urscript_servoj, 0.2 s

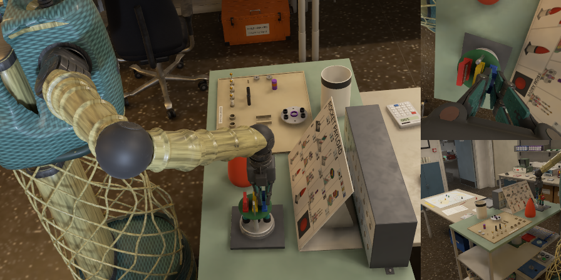R joints 130 66 22 119 -91 -56 -34, 576 -445 159, 0 0 -100, 98 -21 0, 9. Torso joints 797. Base. Camera 419 -1478 1349, 2 74 -67, 98 -14 -13
servoj([2.2615, 1.1456, 0.3767, 2.0687, -1.5838, -0.9735, -0.5918])
rq_move(234)
set_torso([0.797])
set_base([0.000, 0.000, 0.0000])

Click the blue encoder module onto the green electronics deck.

servoj([2.2411, 1.1400, 0.3764, 2.0620, -1.5878, -0.9543, -0.5906])
rq_move(254)
set_base([0.000, 0.000, 0.0004])
